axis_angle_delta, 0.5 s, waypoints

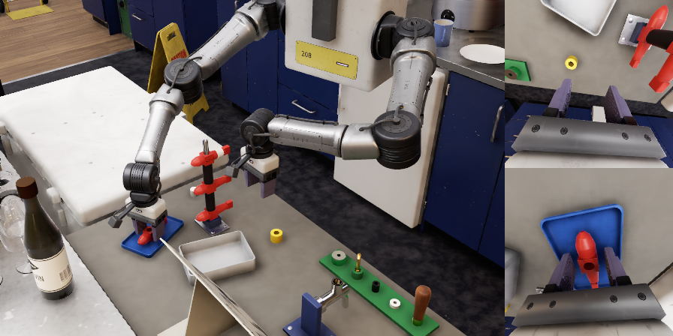R 674 -159 -1, 0 0 -100, 18 -98 0, 49. L 472 62 129, 0 0 -100, -24 -97 0, 54. Base. Camera 1384 805 974, -64 -53 -56, -63 77 -2

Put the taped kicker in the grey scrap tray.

right position: 0.0 0.0 0.0
left position: 2.1 -8.9 13.9; rotation: -0.05 0.98 -0.20 0.2
base: 0.0 0.0 0.0
